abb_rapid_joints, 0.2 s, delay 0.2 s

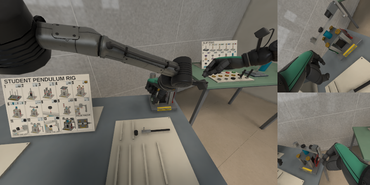R joints 79 37 -16 61 82 -87 10, 672 -274 1007, -13 69 -71, 98 19 1, 0, tips 8 47 122, 17 48 124, 6 45 63, -10 43 56, -22 42 50. L joints 138 4 -117 93 81 -82 87, 556 -17 929, 5 31 -95, -99 -12 -9, 19, tips 15 -23 124, 15 -70 126, 7 -44 74, -10 -40 66, -22 -39 59. Torso joints 153. Base. Head 6 21. Camera 203 10 1209, 81 10 -57, 10 -99 -3
T_ROB_R: MoveAbsJ [78.6,36.8,-16.5,60.7,82.3,-86.5,10.1], vmax, fine, tool0;
T_ROB_R: g_MoveTo 0.0;
T_ROB_R: Set_thumb [7.6,47.1,122.1];
T_ROB_R: Set_index [17.3,47.7,123.9];
T_ROB_R: Set_middle [6.3,45.3,62.7];
T_ROB_R: Set_ring [-9.9,42.9,56.1];
T_ROB_R: Set_little [-22.1,42.0,50.5];
T_ROB_L: MoveAbsJ [138.2,4.5,-116.7,93.1,80.6,-82.0,87.4], vmax, fine, tool0;
T_ROB_L: g_MoveTo 18.6;
T_ROB_L: Set_thumb [15.2,-23.5,124.5];
T_ROB_L: Set_index [15.3,-70.4,125.7];
T_ROB_L: Set_middle [6.5,-43.8,73.8];
T_ROB_L: Set_ring [-9.8,-39.9,65.8];
T_ROB_L: Set_little [-21.7,-39.4,59.1];
Set_torso [153.4];
Set_base [0.0,0.0,0.0];
Set_head [6.1,20.7];

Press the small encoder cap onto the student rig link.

T_ROB_R: MoveAbsJ [78.6,36.7,-16.5,60.6,82.3,-86.4,10.1], vmax, fine, tool0;
T_ROB_R: g_MoveTo 0.5;
T_ROB_R: Set_thumb [16.1,55.8,119.6];
T_ROB_R: Set_index [18.2,40.6,120.9];
T_ROB_R: Set_middle [6.3,45.2,62.5];
T_ROB_R: Set_ring [-10.0,43.0,56.0];
T_ROB_R: Set_little [-21.8,42.1,50.3];
T_ROB_L: MoveAbsJ [133.9,-1.2,-118.4,93.8,81.6,-94.7,85.1], vmax, fine, tool0;
T_ROB_L: g_MoveTo 18.1;
T_ROB_L: Set_thumb [15.1,-23.6,124.4];
T_ROB_L: Set_index [15.2,-70.1,125.7];
T_ROB_L: Set_middle [6.5,-43.9,74.0];
T_ROB_L: Set_ring [-9.8,-39.9,66.0];
T_ROB_L: Set_little [-21.5,-39.2,58.4];
Set_base [-0.1,-0.1,0.0];
